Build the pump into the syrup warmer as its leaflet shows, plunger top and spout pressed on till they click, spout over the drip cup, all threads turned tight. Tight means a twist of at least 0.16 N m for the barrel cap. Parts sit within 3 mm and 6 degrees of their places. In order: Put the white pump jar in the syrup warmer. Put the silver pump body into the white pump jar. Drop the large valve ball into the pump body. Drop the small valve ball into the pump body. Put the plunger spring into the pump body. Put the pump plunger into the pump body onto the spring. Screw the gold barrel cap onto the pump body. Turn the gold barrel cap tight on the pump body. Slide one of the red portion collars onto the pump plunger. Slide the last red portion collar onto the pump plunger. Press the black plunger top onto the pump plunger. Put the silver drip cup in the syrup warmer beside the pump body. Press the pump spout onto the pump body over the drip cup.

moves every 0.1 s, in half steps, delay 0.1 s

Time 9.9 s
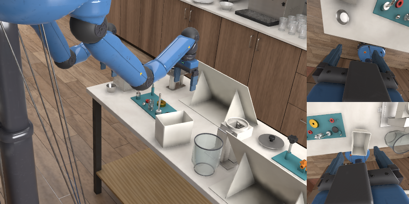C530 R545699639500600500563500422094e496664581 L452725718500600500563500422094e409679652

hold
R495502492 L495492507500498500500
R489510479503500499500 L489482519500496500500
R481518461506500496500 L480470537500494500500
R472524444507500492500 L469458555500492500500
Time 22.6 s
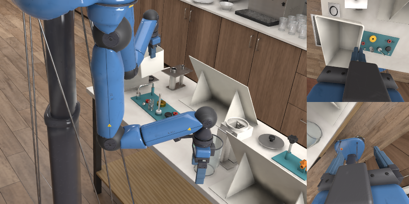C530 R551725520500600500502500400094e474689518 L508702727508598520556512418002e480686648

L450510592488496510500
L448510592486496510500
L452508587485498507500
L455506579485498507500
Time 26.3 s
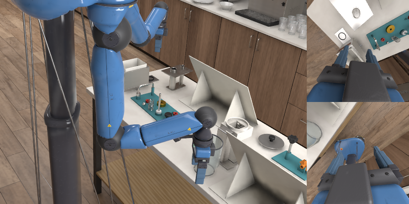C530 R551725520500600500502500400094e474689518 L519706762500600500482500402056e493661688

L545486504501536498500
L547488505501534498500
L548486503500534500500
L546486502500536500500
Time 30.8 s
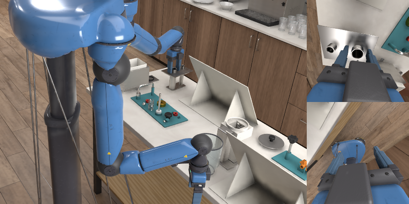C530 R551753520500600500502500400094e474716518 L542740765500600499426500433056e506675694

hold
L500500500500500500460
L500500500500500500460
L500500500500500500460
hold
L500498500500500500460
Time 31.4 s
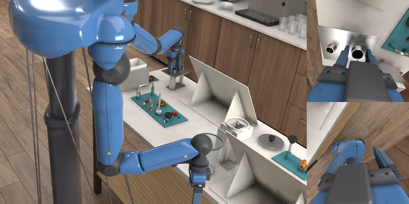C530 R551753520500600500502500400094e474716518 L542740765500600499426500433045e506675694

L500498500500500500490
L500498500500500500490
L500498500500500500490
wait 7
L500496500
hold
hold
R500498500 L500494500
R500488500e500488500 L500486500e499492497
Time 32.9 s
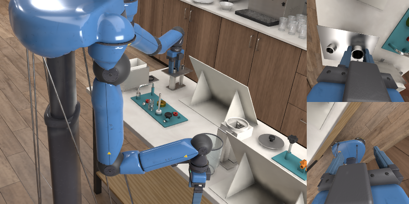C530 R551753520500600500502500400094e474716518 L542740765500600499426500433038e506675694

R500474500e500472500 L500470500e499476497
R499462497e500462500 L500454500503500499500e499466497
R497452497e502458501 L498440499e497466497
R499450497e502460501 L499440497e499464497
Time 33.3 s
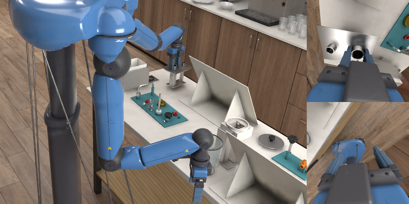C530 R551744520500600500502500400094e474709518 L542732765500600499426499433038e506668694

R501456498e502460501 L500450500e498462499
R500462500e500460500 L500458500e498462499
R498460499e500460500 L500454500e498462499
R499460497e500460500 L500454500e499462497
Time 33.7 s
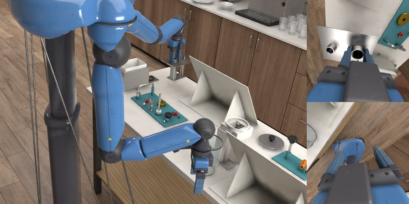C530 R551735520500600500502500400094e475700518 L542722765500600499426499433038e506659694

R499460497e500460500 L500456500e498462499
R499460497e500460500 L499456497e498464499
R499460497e500460500 L501452498e499464497
R499466497e498460499 L500458500e498462499
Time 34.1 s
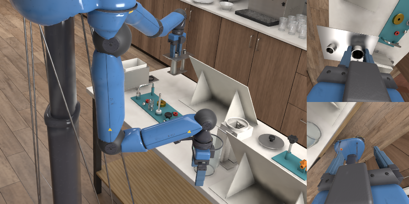C530 R551727520500600500502500400094e475693518 L542714765500600499426499433038e506652694

R498478499e496464500 L500472500e500464500
hold
hold
hold
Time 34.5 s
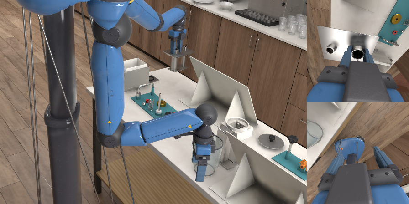C530 R551723520500600500502500400094e474686518 L542710765500600499426499433038e506644694

hold
R501498498
L496490499
L490478498
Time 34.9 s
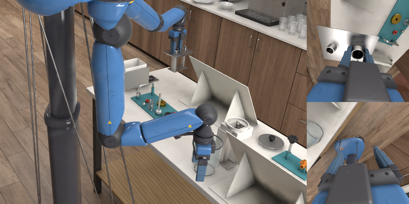C530 R551723520500600500502500400094e474686518 L543710765500600499426499433038e506645694

L477468498
L453464499503502497500
L427466500
L411470499500504500500
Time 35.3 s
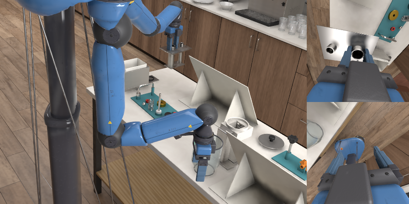C530 R551723520500600500502500400094e474686518 L535704765501600500425501434038e503649692

L404476500500506500500
L404482500
L404486500501504498500
L402490499
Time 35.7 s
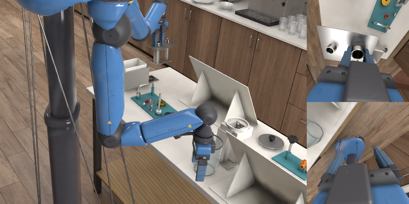C530 R551723520500600500502500400094e474686518 L514700765501600500423501436038e492657690

L402494499502504501500
L402496499502506501500
L404498500
L410502500500504500500
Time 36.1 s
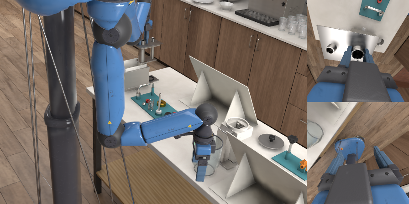C530 R551723520500600500502500400094e474686518 L489700765501600500421501439038e479661688

L420504498500504500500
L441502499
L461500500503502499500
L481498499
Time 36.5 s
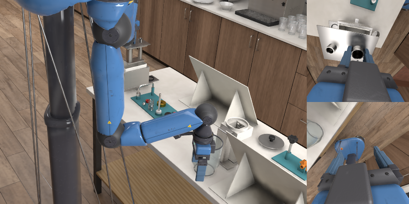C530 R551723520500600500502500400094e474686518 L475702765500600500419500441038e473662687

hold
hold
L503506499
L501520498
